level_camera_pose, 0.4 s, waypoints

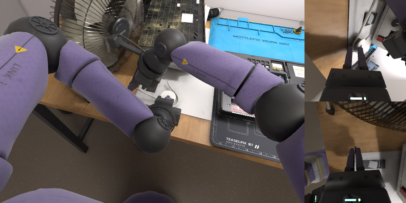R -55 365 293, -51 85 13, 25 0 97, 4. L 39 380 238, 22 64 74, 18 -77 61, 14. Camera 405, 0 84 55, 100 0 0
R486591323449585513525500597004 L510595310522564574518423561014

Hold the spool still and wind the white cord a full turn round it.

R491590330464585537572500570004 L510596310522564573518423562012
